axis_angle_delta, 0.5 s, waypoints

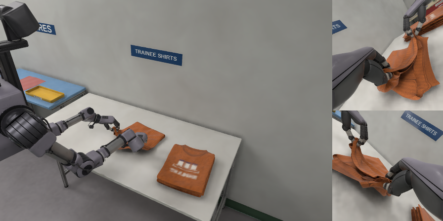R 645 -118 900, 31 23 -92, 74 55 39, 1, tips 15 42 122, 21 58 125, 5 59 125, -11 53 122, -30 54 109. L 636 106 899, 32 -23 -92, -72 57 -39, 1, tips 15 -42 122, 21 -58 125, 5 -59 125, -11 -54 122, -29 -54 110. Base. Camera -159 -996 1900, 65 54 -53, 64 -77 2

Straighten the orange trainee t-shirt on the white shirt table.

right position: -2.3 -1.1 -3.0; rotation: 0.26 -0.50 0.82 1.6; gripper: 0.0; thumb: 0.3 2.4 -1.2; index: -0.1 -1.7 -0.7; middle: 0.0 -0.9 -0.4; ring: 0.0 0.0 0.0; little: 0.0 0.0 0.0
left position: -0.5 -0.8 -2.8; rotation: -0.73 0.03 -0.69 1.5; gripper: 0.0; thumb: 0.3 -2.3 -1.1; index: -0.1 1.7 -0.7; middle: 0.0 0.8 -0.4; ring: 0.0 0.1 0.0; little: 0.0 0.0 0.0
base: 0.0 0.0 0.0
